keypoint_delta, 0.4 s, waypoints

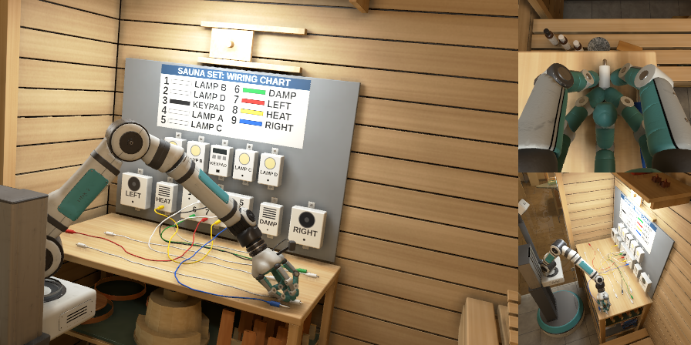R 148 592 1392, 62 74 -25, -78 54 -32, 18, tips 0 -24 147, 24 -8 147, 5 3 144, 13 -17 93, -5 -4 145. Base. Camera 609, 2 17 98, 99 -11 0

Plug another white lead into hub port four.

R464437501525474539543477535t500499501i500500500m492493493r500500500l509505493 B500500500
